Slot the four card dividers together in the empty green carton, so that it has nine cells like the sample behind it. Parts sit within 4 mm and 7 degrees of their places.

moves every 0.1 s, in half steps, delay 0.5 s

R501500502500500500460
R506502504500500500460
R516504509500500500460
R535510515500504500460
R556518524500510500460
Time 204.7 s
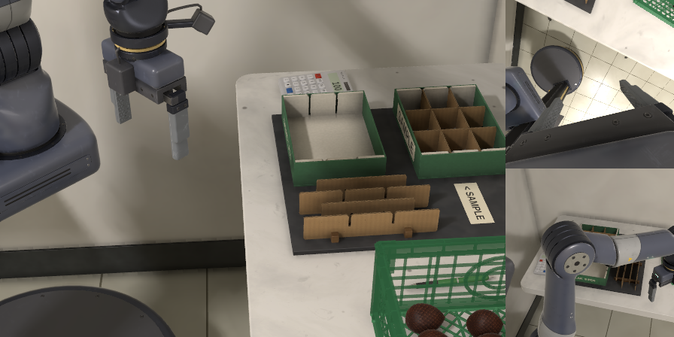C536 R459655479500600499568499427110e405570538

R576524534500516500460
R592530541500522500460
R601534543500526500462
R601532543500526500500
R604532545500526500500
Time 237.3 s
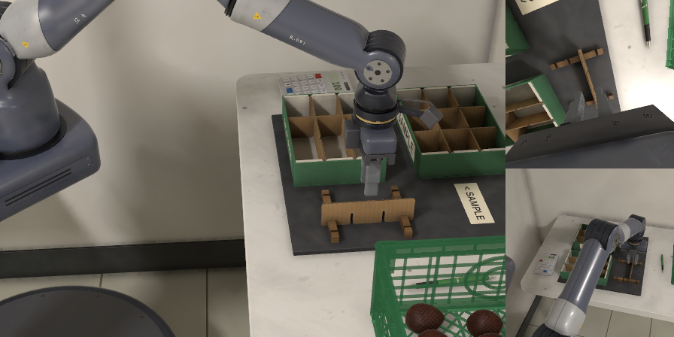C536 R539709518499600500505500400024e467612536

R500516500
R500528500
R498534501
R498536501
R498530501
R498520501
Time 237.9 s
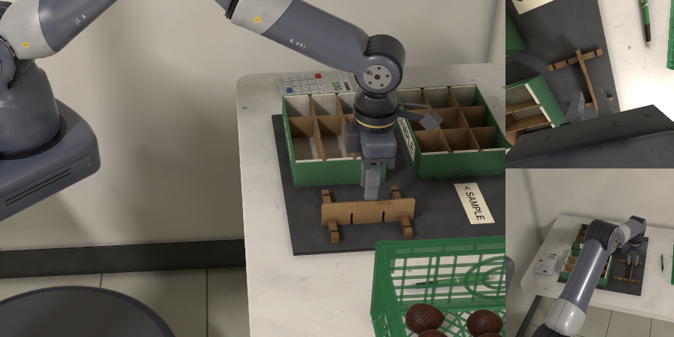C536 R539711518499600500505500400024e467613536

R498514501
hold
hold
R498498501502500499476
hold
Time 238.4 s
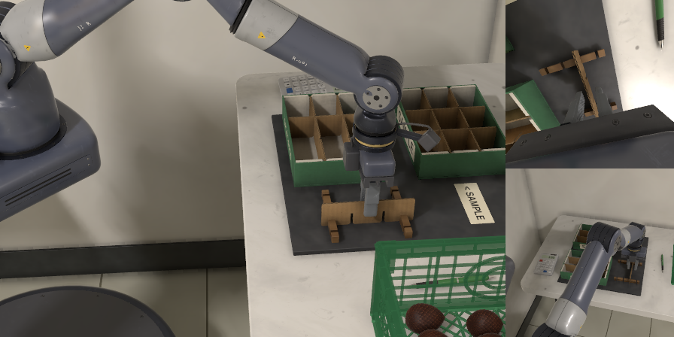C536 R539720518499600500505500400024e470617535

R497498499
hold
hold
hold
hold
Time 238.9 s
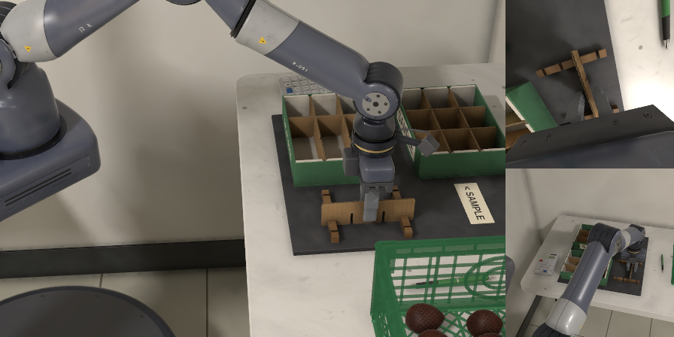C536 R539722518500600500505500400019e470618535

hold
R498486501
R498470501
R498444501
R498428505
R495426525
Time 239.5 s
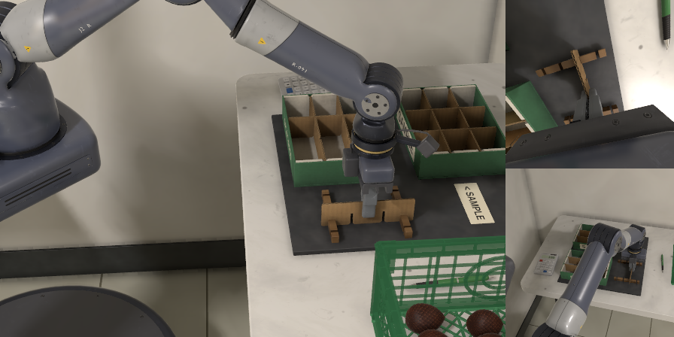C536 R539722518499600501505501400003e470618535

R488436554
R480460584498500501500
R473482606
R472494619
R471498617
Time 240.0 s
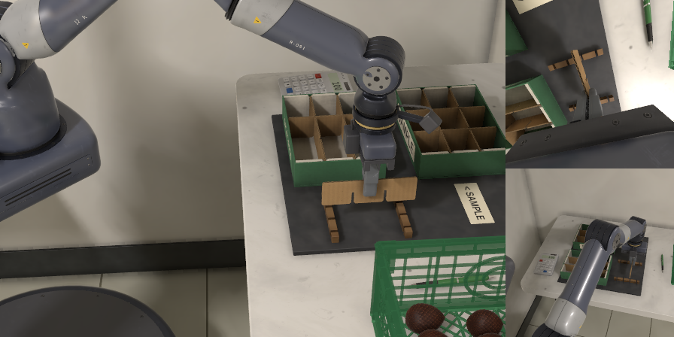C536 R539707520500600501505501400003e465610537

R472504609500500500500
R477508594
R486516565
R490522538
R494520517
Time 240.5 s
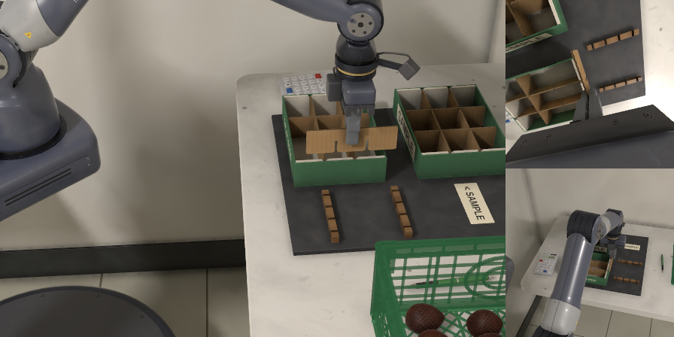C536 R532702549500600499505499400003e460600552

R498512505
hold
hold
hold
hold
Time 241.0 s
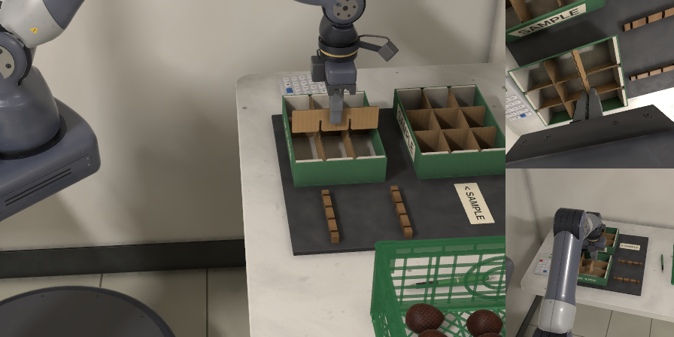C536 R529706565500600499505499400003e460600560

hold
R497504499
R499508498
R499510498
R500510500
R498512501
R498512501
R497516499
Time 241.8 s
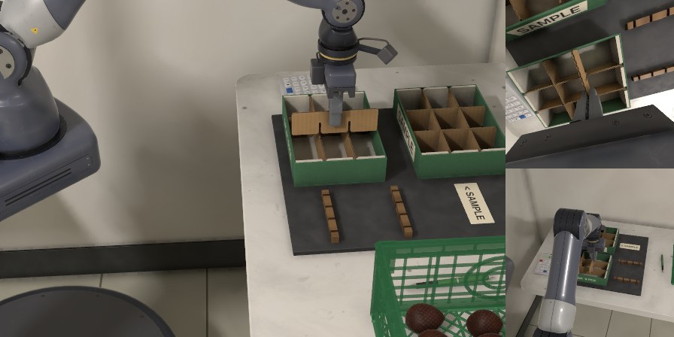C536 R529708564500600499505499400003e460600560

R499522498
R500526500
R498526501
R497524499
R497524499
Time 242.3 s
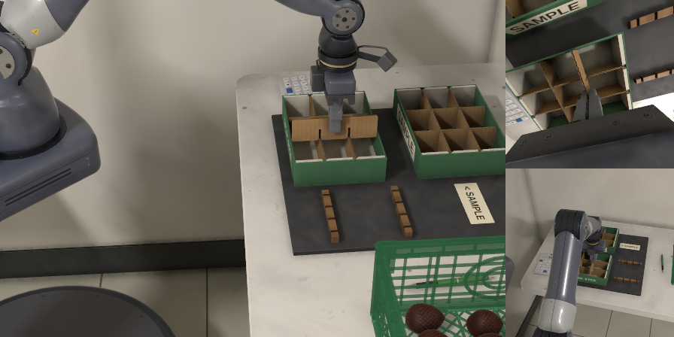C536 R529711564500600499505499400003e462602560

R500522500
R500518500
R500512500
R497506499
R498506501
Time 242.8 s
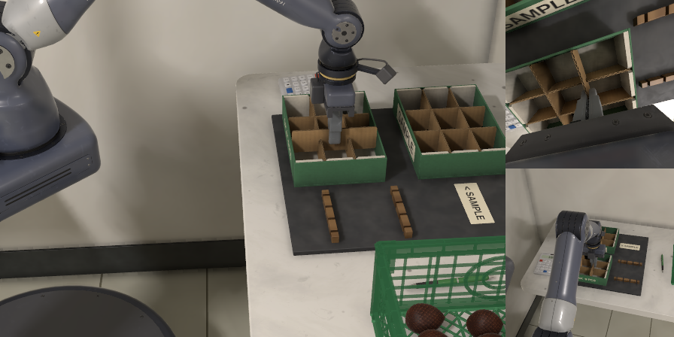C536 R529717564500600499505499400003e464605560

hold
hold
R500500500
hold
hold
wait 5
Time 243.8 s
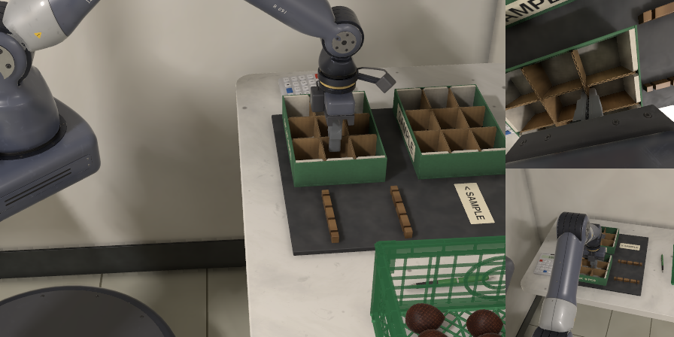C536 R529721564499600499505499400003e466607560

R498498501500500500510
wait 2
R499498498
R499498498500500500511
R497492499
R498480501501500497509
R498456501
R497434499
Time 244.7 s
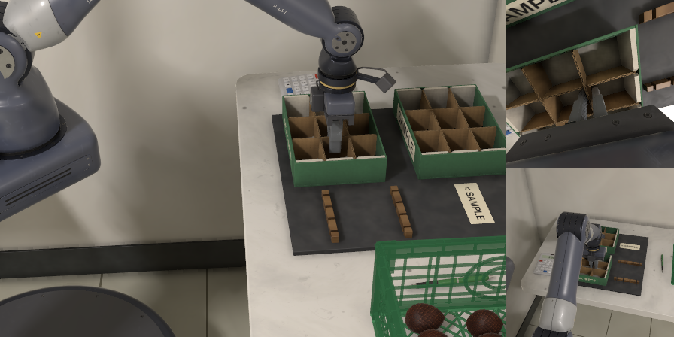C536 R529721564499600499505499400013e466607560

R490420497
R482416498
R471418496
R464426496
R468438495
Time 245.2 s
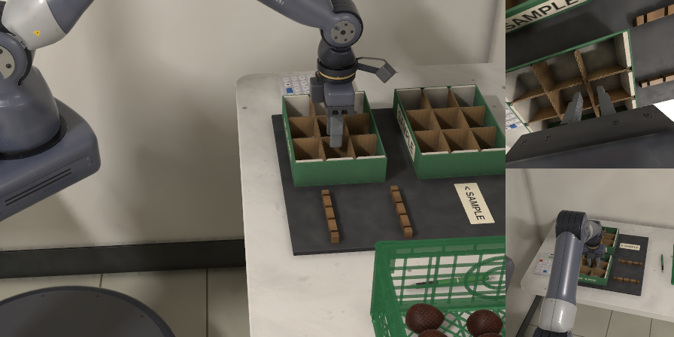C536 R529712564500600500505500400030e462602560

R473450495
R480470497
R489482500501500502520
R496492500
R497496499
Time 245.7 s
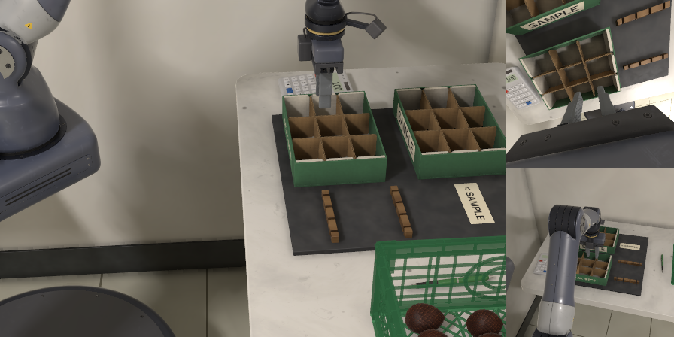C536 R523693564501600500505500400030e452591559

hold
hold
hold
hold
hold
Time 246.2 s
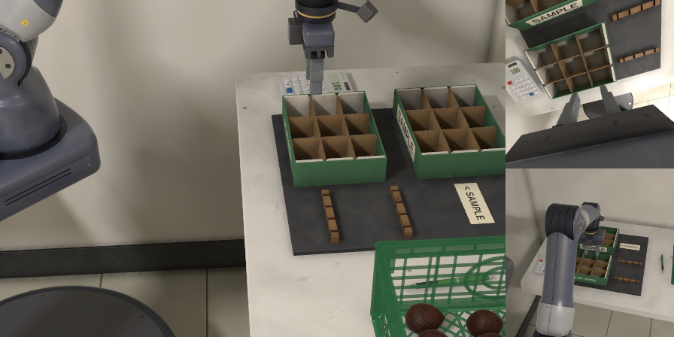C536 R519687563500600500505500400049e446586558

hold
hold
hold
hold
hold
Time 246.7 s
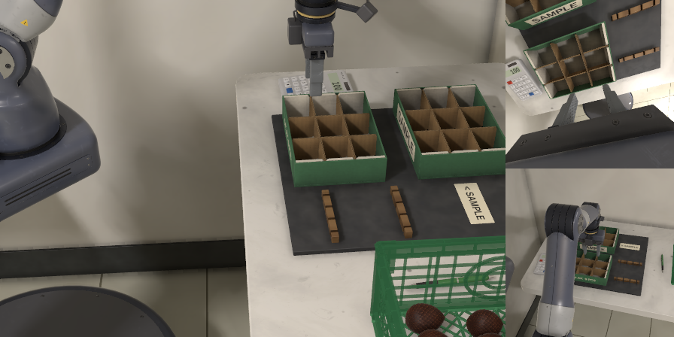C536 R519687563500600500505500400050e446586558

hold
hold
hold
hold
hold
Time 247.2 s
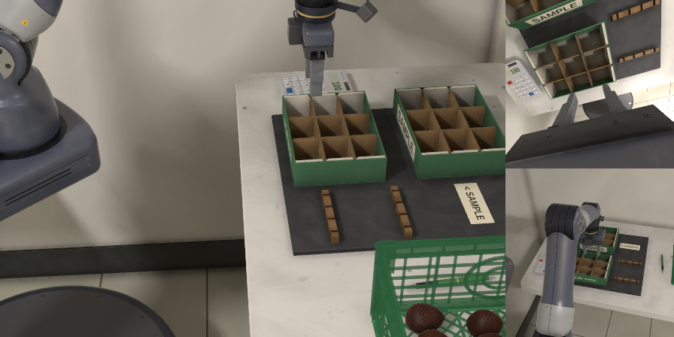C536 R519687563500600500505500400050e446586558

done
